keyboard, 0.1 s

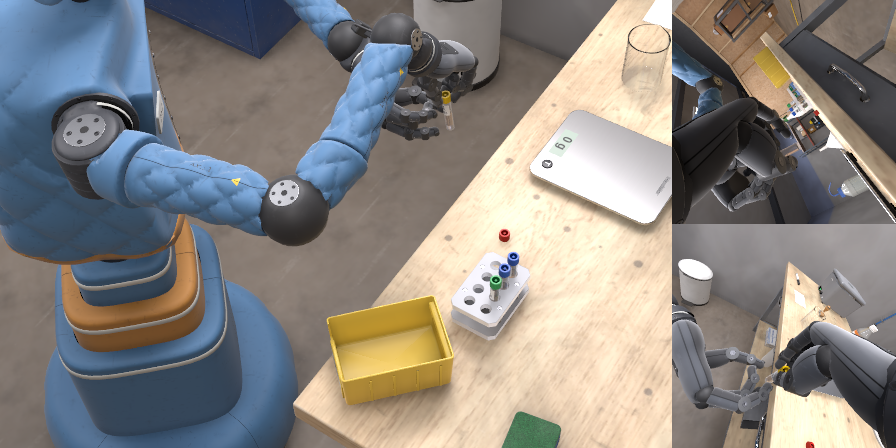R 79 1268 1256, 0 100 0, 79 0 61, 6, tips 17 35 123, 24 55 124, 6 59 123, -14 43 56. L 65 1330 1267, 92 0 -38, 38 0 92, 14, tips 17 -23 123, 26 -70 125, 6 -38 103, -15 -70 121. Camera 1409, -6 78 62, 100 7 0

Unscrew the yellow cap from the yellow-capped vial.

R> x6 L> d5 s1 x1
